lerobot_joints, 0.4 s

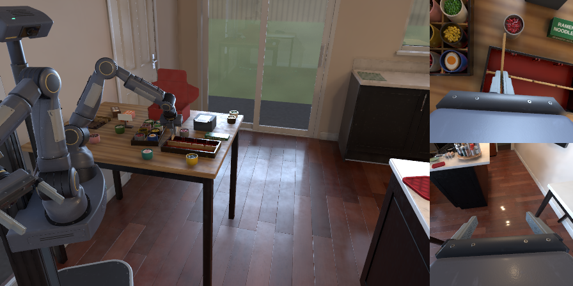R joints 91 -28 -29 120 60 76 72, 93 -512 278, 74 -46 -50, -53 -85 0, 110. L joints -7 30 -12 92 -47 55 91, 529 343 88, 16 39 -91, 93 -37 0, 4. Torso joints 503. Base. Camera 337 -1206 758, 24 87 -43, 97 -26 2
{"right_j1.pos": 91.0, "right_j2.pos": -27.8, "right_j3.pos": -28.8, "right_j4.pos": 119.8, "right_j5.pos": 59.7, "right_j6.pos": 75.8, "right_j7.pos": 71.7, "right_grip.pos": 100, "left_j1.pos": -7.1, "left_j2.pos": 30.4, "left_j3.pos": -11.9, "left_j4.pos": 92.0, "left_j5.pos": -46.5, "left_j6.pos": 54.7, "left_j7.pos": 90.8, "left_grip.pos": 4, "t1.pos": 503.5, "forward.pos": 0.0, "left.pos": 0.0, "turn_left.pos": 0.0}

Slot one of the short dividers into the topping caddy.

{"right_j1.pos": 91.0, "right_j2.pos": -27.8, "right_j3.pos": -28.8, "right_j4.pos": 119.8, "right_j5.pos": 59.7, "right_j6.pos": 75.8, "right_j7.pos": 71.7, "right_grip.pos": 100, "left_j1.pos": -8.8, "left_j2.pos": 33.5, "left_j3.pos": -11.0, "left_j4.pos": 93.1, "left_j5.pos": -48.9, "left_j6.pos": 50.8, "left_j7.pos": 90.5, "left_grip.pos": 0, "t1.pos": 503.5, "forward.pos": -0.1, "left.pos": 0.1, "turn_left.pos": 0.0}
